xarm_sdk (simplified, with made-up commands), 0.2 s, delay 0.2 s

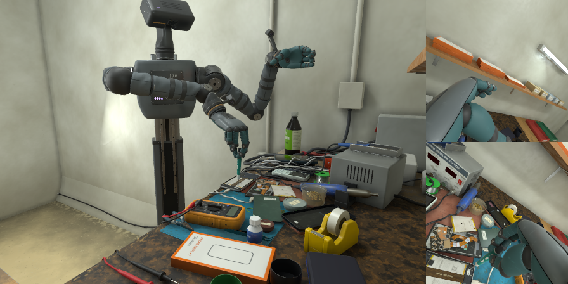R 393 194 122, 11 8 -99, 83 53 14, 0, tips 15 39 124, 25 55 125, 7 53 125, -10 43 56, -22 42 51. L 322 388 411, 79 -56 -24, -61 -76 -23, 96, tips 15 12 123, 21 -106 124, 4 -106 125, -13 -107 122, -28 -104 102. Camera 1174 -46 342, -96 20 -22, 20 98 -1
right.set_servo_cartesian([392.6, 194.2, 122.4, 172.2, -0.2, 122.6])
right.set_gripper_position(2)
right.move_thumb(14.9, 39.1, 123.5)
right.move_index(25.3, 55.1, 125.4)
right.move_middle(6.6, 53.4, 124.7)
right.move_ring(-9.8, 43.0, 56.1)
right.move_little(-21.9, 42.0, 50.7)
left.set_servo_cartesian([321.6, 387.6, 411.1, -136.9, -70.5, -80.3])
left.set_gripper_position(850)
left.move_thumb(15.0, 12.0, 123.1)
left.move_index(21.1, -105.6, 124.2)
left.move_middle(4.0, -106.2, 125.3)
left.move_ring(-12.6, -106.9, 121.5)
left.move_little(-28.1, -104.4, 102.2)

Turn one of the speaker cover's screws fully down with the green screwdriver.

right.set_servo_cartesian([389.9, 195.0, 120.7, 171.8, -0.7, 96.0])
right.set_gripper_position(0)
right.move_thumb(16.5, 52.8, 118.6)
right.move_index(22.4, 46.3, 121.9)
right.move_middle(6.1, 47.0, 121.6)
right.move_ring(-9.9, 43.2, 56.0)
right.move_little(-21.6, 42.0, 50.6)
left.set_servo_cartesian([321.6, 388.0, 411.3, -136.8, -70.5, -80.5])
